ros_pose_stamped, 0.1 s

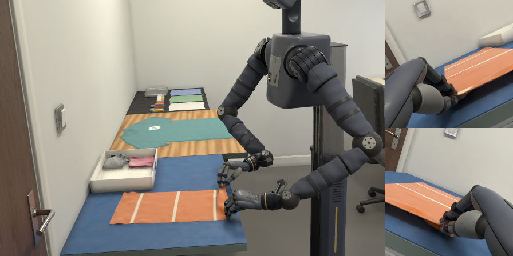R 351 38 31, 62 34 -71, 76 -4 64, 0, tips 13 40 126, 22 50 126, 3 50 127, -12 47 122, -27 49 109. L 380 272 30, 54 -42 -73, -75 15 -64, 0, tips 15 -40 125, 20 -51 126, 5 -48 126, -12 -47 122, -28 -49 109. Base. Camera 700 1752 748, -13 -96 -26, -99 15 -6
right_pose: {position: {x: 0.3510, y: 0.0381, z: 0.0312}, orientation: {x: 0.625, y: 0.680, z: 0.362, w: 0.121}}
right_gripper: {position: 0.0000}
right_thumb: {thumb_x: 0.0134, thumb_y: 0.0405, thumb_z: 0.1260}
right_index: {index_x: 0.0215, index_y: 0.0505, index_z: 0.1257}
right_middle: {middle_x: 0.0033, middle_y: 0.0498, middle_z: 0.1266}
right_ring: {ring_x: -0.0123, ring_y: 0.0467, ring_z: 0.1219}
right_little: {little_x: -0.0272, little_y: 0.0488, little_z: 0.1094}
left_pose: {position: {x: 0.3798, y: 0.2717, z: 0.0296}, orientation: {x: -0.547, y: 0.752, z: -0.355, w: 0.101}}
left_gripper: {position: 0.0000}
left_thumb: {thumb_x: 0.0149, thumb_y: -0.0395, thumb_z: 0.1251}
left_index: {index_x: 0.0205, index_y: -0.0509, index_z: 0.1258}
left_middle: {middle_x: 0.0048, middle_y: -0.0481, middle_z: 0.1259}
left_ring: {ring_x: -0.0122, ring_y: -0.0469, ring_z: 0.1220}
left_little: {little_x: -0.0279, little_y: -0.0488, little_z: 0.1092}
base: {forward: 0.0000, left: 0.0000, turn_left: 0.000}

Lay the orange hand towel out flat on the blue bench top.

right_pose: {position: {x: 0.3502, y: 0.0378, z: 0.0310}, orientation: {x: 0.625, y: 0.680, z: 0.362, w: 0.121}}
right_thumb: {thumb_x: 0.0154, thumb_y: 0.0520, thumb_z: 0.1226}
right_index: {index_x: 0.0204, index_y: 0.0443, index_z: 0.1234}
right_middle: {middle_x: 0.0042, middle_y: 0.0464, middle_z: 0.1241}
right_ring: {ring_x: -0.0128, ring_y: 0.0487, ring_z: 0.1219}
right_little: {little_x: -0.0271, little_y: 0.0496, little_z: 0.1094}
left_pose: {position: {x: 0.3795, y: 0.2715, z: 0.0301}, orientation: {x: -0.547, y: 0.752, z: -0.355, w: 0.101}}
left_gripper: {position: 0.0003}
left_thumb: {thumb_x: 0.0169, thumb_y: -0.0574, thumb_z: 0.1182}
left_index: {index_x: 0.0200, index_y: -0.0413, index_z: 0.1219}
left_middle: {middle_x: 0.0044, middle_y: -0.0440, middle_z: 0.1233}
left_ring: {ring_x: -0.0127, ring_y: -0.0488, ring_z: 0.1220}
left_little: {little_x: -0.0279, little_y: -0.0503, little_z: 0.1092}
